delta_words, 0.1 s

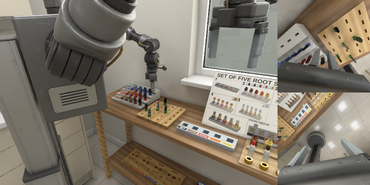R 226 113 436, 0 100 0, 38 0 -92, 110. L 67 458 1060, 0 100 0, 4 0 -100, 25. Base. Camera 584, -2 41 91, 100 6 0

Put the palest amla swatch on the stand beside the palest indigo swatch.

R right 0 L right 7 down 6 near 27 ccw 14
